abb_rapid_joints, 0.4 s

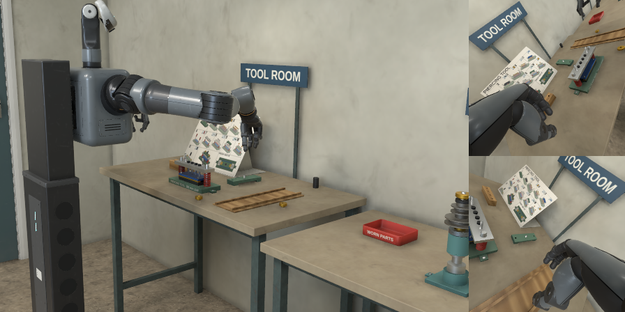R joints 43 79 -47 122 66 -53 29, 574 -210 1015, 1 0 -100, 88 47 1, 58, tips 16 9 124, 27 84 125, 6 84 125, -13 40 67. L joints -15 53 26 131 73 -81 -8, 438 388 1015, 0 0 -100, -89 46 0, 18, tips 17 -29 124, 25 -64 125, 6 -64 125, -13 -40 67. Torso joints 686. Base. Camera -764 -1735 1393, 63 75 -20, 77 -64 1
T_ROB_R: MoveAbsJ [43.1,78.9,-46.9,121.9,65.9,-53.3,29.3], vmax, fine, tool0;
T_ROB_R: g_MoveTo 58.3;
T_ROB_R: Set_thumb [16.5,9.3,123.9];
T_ROB_R: Set_index [26.9,84.0,124.8];
T_ROB_R: Set_middle [5.6,84.2,125.1];
T_ROB_R: Set_ring [-13.1,40.3,66.7];
T_ROB_L: MoveAbsJ [-15.5,53.3,26.0,131.4,72.5,-81.0,-8.4], vmax, fine, tool0;
T_ROB_L: g_MoveTo 18.3;
T_ROB_L: Set_thumb [16.9,-29.2,123.9];
T_ROB_L: Set_index [25.1,-64.2,124.5];
T_ROB_L: Set_middle [5.6,-63.8,124.7];
T_ROB_L: Set_ring [-13.1,-40.5,66.6];
Set_torso [685.5];
Set_base [0.0,0.0,0.0];

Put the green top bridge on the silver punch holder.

T_ROB_R: MoveAbsJ [43.5,78.2,-47.2,120.9,66.0,-53.5,28.9], vmax, fine, tool0;
T_ROB_R: g_MoveTo 58.7;
T_ROB_R: Set_thumb [16.4,9.4,123.9];
T_ROB_R: Set_index [27.4,84.1,124.8];
T_ROB_R: Set_middle [5.6,85.2,125.1];
T_ROB_R: Set_ring [-13.3,40.2,66.8];
T_ROB_L: MoveAbsJ [-14.8,53.7,25.2,130.7,72.3,-80.8,-8.2], vmax, fine, tool0;
T_ROB_L: g_MoveTo 17.8;
T_ROB_L: Set_thumb [17.0,-28.6,123.9];
T_ROB_L: Set_index [25.0,-64.3,124.5];
T_ROB_L: Set_middle [5.6,-63.7,124.8];
T_ROB_L: Set_ring [-13.2,-40.4,66.7];
Set_base [48.3,0.0,0.0];
